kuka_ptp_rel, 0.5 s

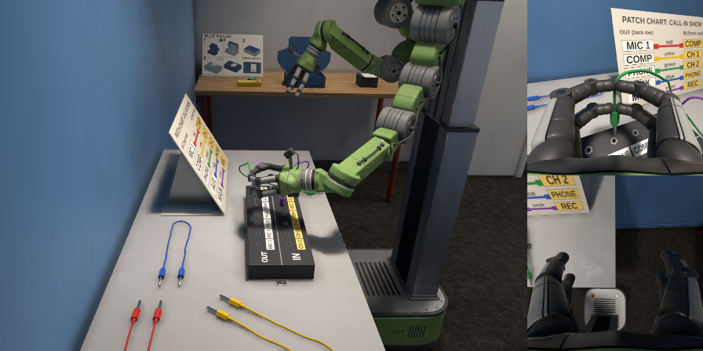R joints -6 -57 89 92 38 -115 133, 457 -159 258, 50 5 -87, 2 -100 -5, 126, tips 18 -74 147, 18 74 147, -18 74 147, -18 -74 147. L joints 47 12 25 45 105 -79 19, 628 450 154, 93 -34 -17, -34 -94 2, 0, tips 18 7 131, 18 -8 132, -18 -9 130, -18 9 130. Torso joints 765. Base. Camera 660 1530 678, -6 -90 -43, -100 5 3

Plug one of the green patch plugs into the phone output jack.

L: PTP_REL {A1 0.17, A2 3.29, A3 -4.33, A4 -3.84, A5 1.97, A6 0.41, A7 -5.47}
